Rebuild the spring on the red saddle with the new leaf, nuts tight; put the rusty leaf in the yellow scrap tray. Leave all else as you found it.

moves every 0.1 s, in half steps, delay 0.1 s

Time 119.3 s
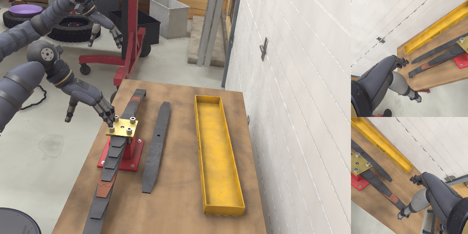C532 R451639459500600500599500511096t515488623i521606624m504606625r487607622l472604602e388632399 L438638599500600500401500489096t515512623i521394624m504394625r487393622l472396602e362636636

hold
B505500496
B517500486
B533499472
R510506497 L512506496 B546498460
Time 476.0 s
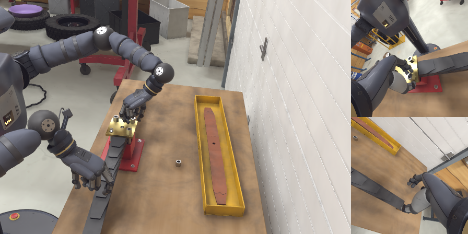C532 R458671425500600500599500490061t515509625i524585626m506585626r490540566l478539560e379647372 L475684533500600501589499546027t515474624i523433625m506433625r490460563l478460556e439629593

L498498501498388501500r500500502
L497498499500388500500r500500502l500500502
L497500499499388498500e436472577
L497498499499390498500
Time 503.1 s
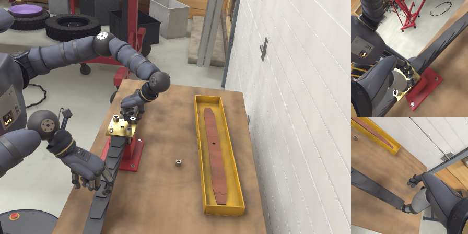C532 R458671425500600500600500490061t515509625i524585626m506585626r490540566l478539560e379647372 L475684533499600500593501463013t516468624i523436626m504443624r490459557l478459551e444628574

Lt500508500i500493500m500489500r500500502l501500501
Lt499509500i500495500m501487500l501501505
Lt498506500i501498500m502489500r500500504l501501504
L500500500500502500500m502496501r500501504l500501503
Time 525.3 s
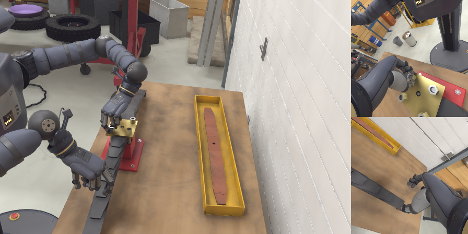C532 R458671425500600500599500490061t515509625i524585626m506585626r490540566l478539560e379647372 L457684516500600499587500550011t515468624i523440626m505442624r490457556l478458551e441642595

L498500501500612500500i498511496
L498500501502612499500m501503499e524480405
L500500500502612499500e508446415
L500500500502612499500e494416422
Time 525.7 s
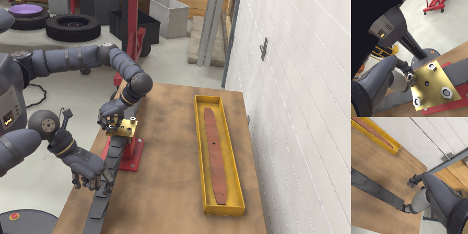C532 R458671425500600500599500490061t515509625i524585626m506585626r490540566l478539560e379647372 L457684516500600500598500481012t515468624i524440626m506442624r490457556l478458551e446637576

L501498502500612500500t502486496e489426434
L501498502500604500500e486442451
L500500500500582500500e488460468
L500500500500554500500t502485495i498512496m499505498
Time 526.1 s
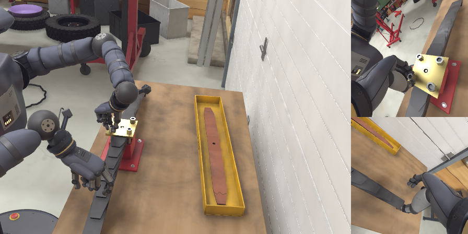C532 R458671425500600500599500490061t515509625i524585626m506585626r490540566l478539560e379647372 L457684516500600500560500420012t515468624i524440626m506442625r490457556l478458551e443624565

L500498500500526500500t502488497i498511497m500503499
L500498500500508500500m500503499
Li498511496
Lt502487496
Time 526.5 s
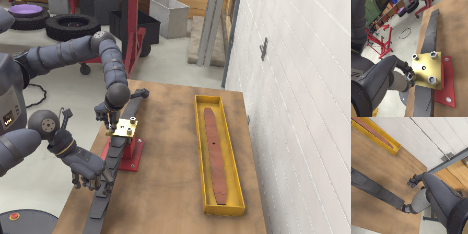C532 R458671425500600500600500490061t515509625i524585626m506585626r490540566l478539560e379647372 L457684516500600500550500414012t515468624i524440626m506442625r490457556l478458551e443624565

L502500499500498500500t501492498i499506498m500502499
L502500499500494500500t500499500i500501500m500501500e497494499
L503500501500488500500t500501500i500499500m500499500
L503500501500480500500t500503500i500498500m500497500
L503500501500468500500t500504500i499497500m500496500
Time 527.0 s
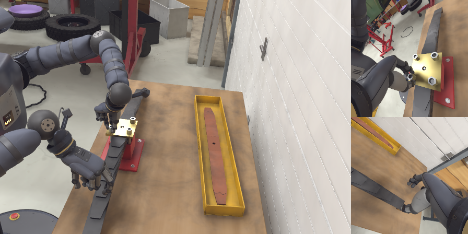C532 R458671425500600500599500490061t515509625i524585626m506585626r490540566l478539560e379647372 L457684516500600500557501418016t515470624i524438626m506440625r490457556l478458551e443623565

L503500501500452500500t500506500i499492500m500493500r500501501l500501501
L501500502497430499500t500503500i500494500m500493500r500501502e501504524
L499500503499406498500i500496499r500502506l501502505
L499500503500390500500i500500499m500498500r500501504l501501504e495500556
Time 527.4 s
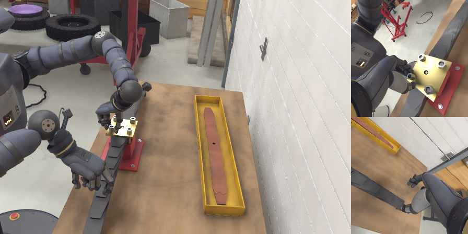C532 R458671425500600500599500490061t515509625i524585626m506585626r490540566l478539560e379647372 L457684516501600500590499456027t515474624i524432626m506432625r490459558l478460553e443625570

L499500503498384501500l501502504
L499500503498382501500r500502503l501501503
L498500501498382501500r500502503e481526604
L498498501500382500500r500501503
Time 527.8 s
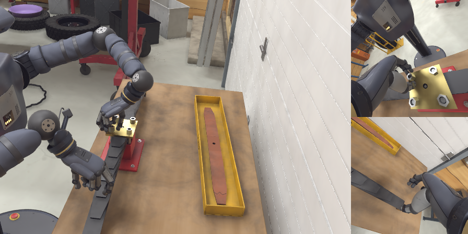C532 R458671425500600500599500490061t515509625i524585626m506585626r490540566l478539560e379647372 L457684516500600500592500539027t515474624i523432625m506432625r490461563l479462557e440627587

L498500501500382500500r500500502l500500502
L498500501499382498500e444476593
L498498501499382498500r500499501e436454577
L496498500499386498500r500499501l500499501e434434551
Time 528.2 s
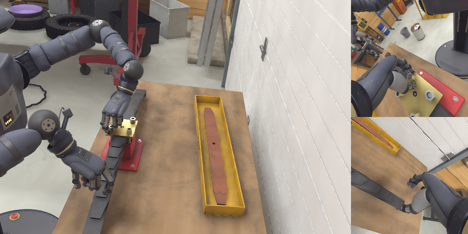C532 R458671425500600500600500490061t515509625i524585626m506585626r490540566l478539560e379647372 L458684517500600501530499595027t515474624i523432625m506432625r490461565l478462559e430622606

L496498500497398499500e438418520
L496498497497410499500
L499498498499426498500
L499500498500444500500e452398437
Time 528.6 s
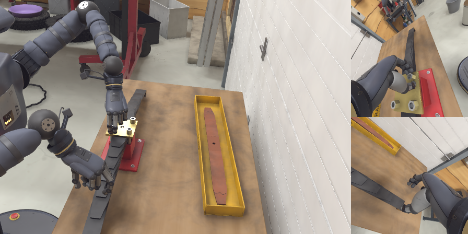C532 R458671425500600500599500490061t515509625i524585626m506585626r490540566l478539560e379647372 L457684517500600500465500593027t515474624i523432625m506432625r490460566l478461560e418603605

L500500500500454500500e457410428
L498500501502458499500e468440445
L498500501500460500500e480466465
L498500501500458500500e486478473
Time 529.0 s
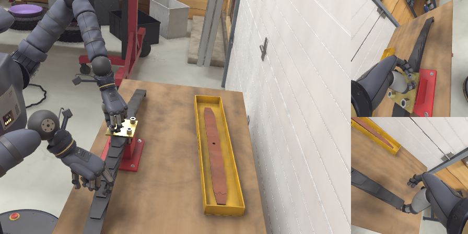C532 R458671425500600500599500490061t515509625i524585626m506585626r490540566l478539560e379647372 L457684517500600500437500578027t515474624i523432625m506432625r490460566l478461560e411590593

L500500500500452500500e495484476
L501498497500446500500e507500487
L501500497500444500500e521514498
L502500499499442498500e530524498
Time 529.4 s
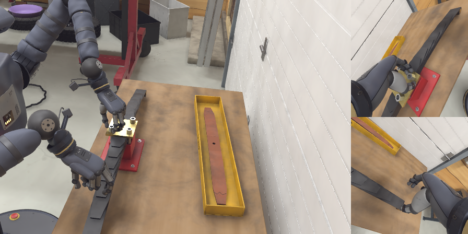C532 R458671425500600500599500490061t515509625i524585626m506585626r490540566l478539560e379647372 L457684516500600501413500550027t515474624i523432625m506432625r490460566l478461560e412589591

L500500500500424500500e546532485
L500500500498400501500e548520449
L501500497500386500500
L500500496500382500500e530498391
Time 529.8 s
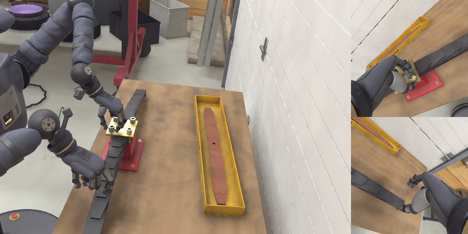C532 R458670425500600500599500490061t515509625i524585626m506585626r490540566l478539560e379647372 L457684517500600500401500485027t515474624i523432625m506432625r490460566l478461560e420593581

L498500496500380500500e555540418
L500502500501380502500e562560437
L502504504502382504500
L501502502501382502500
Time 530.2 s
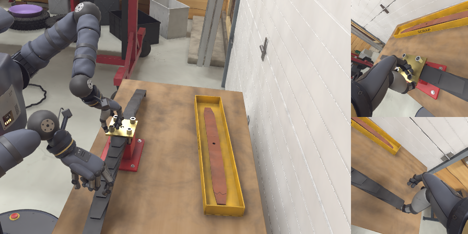C532 R458671425500600500599500490061t515509625i524585626m506585626r490540566l478539560e379647372 L457684516500600500457500410027t515474624i523432625m506432625r490460566l478461560e430601565

L499498498500390500500e510514444
L499498498500400500500e504508455
L498500501501410502500e484486446
L499502503501426502500e461466432
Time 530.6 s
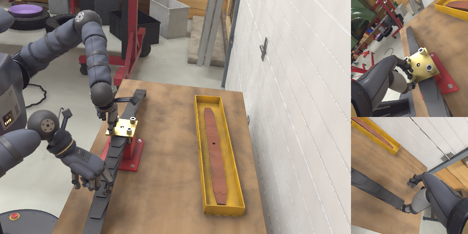C532 R458671425500600500599500490061t515509625i524585626m506585626r490540566l478539560e379647372 L457684516499600501520501402027t515474624i523432625m506432625r490460566l478461560e431602554

L502498499499446498500e456464435
L501498497499470498500e474480462
hold
hold
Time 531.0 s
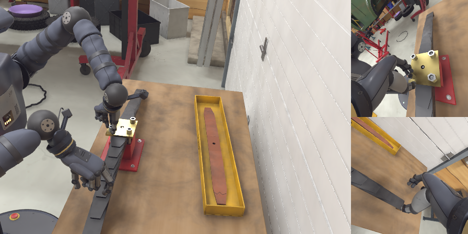C532 R458670425500600500599500490061t515509625i524585626m506585626r490540566l478539560e379647372 L457684516500600500545500410027t515474624i523432625m506432625r490460566l478461560e425597545

hold
hold
hold
hold
